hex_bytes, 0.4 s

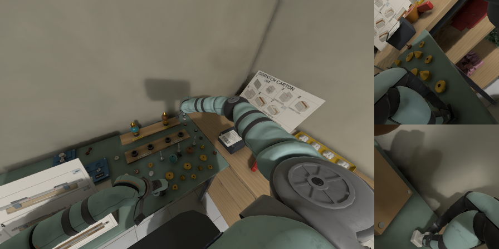R 11 580 639, 18 98 10, -40 -2 92, 0, tips 12 32 104, 15 43 105, 6 37 55. L -73 583 160, 0 100 0, -81 0 -58, 0, tips 13 -33 104, 14 -44 105, 6 -37 56. Base. Head -30 41. Camera 613, 4 72 69, 100 -5 0

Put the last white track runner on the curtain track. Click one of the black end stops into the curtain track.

70F8143BB800800800FFF8008008008008008008008017ED8097FB4B5800800800FFF80080080080380C8048007F97ED800800800800800
